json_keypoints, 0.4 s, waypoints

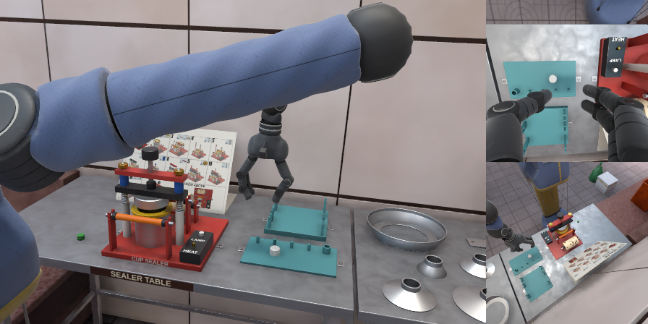R 636 -528 197, 0 5 -100, 8 100 5, 54, tips 0 -39 177, 15 38 178, -15 38 178. Base. Camera -452 -700 659, 93 20 -32, 22 -97 4
{"arm": {"points": [636.4, -534.5, 316.5, 633.4, -565.2, 194.7, 639.1, -491.5, 198.5], "thumb": [0.0, -38.9, 176.6], "index": [15.2, 37.5, 177.8], "middle": [-15.2, 37.8, 177.8]}, "base": [0.0, 0.0, 0.000]}

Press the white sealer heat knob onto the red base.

{"arm": {"points": [643.1, -580.9, 187.9, 648.7, -611.8, 66.4, 635.9, -539.0, 69.8], "thumb": [0.0, -38.7, 176.5], "index": [15.2, 37.6, 177.8], "middle": [-15.2, 38.0, 177.7]}}
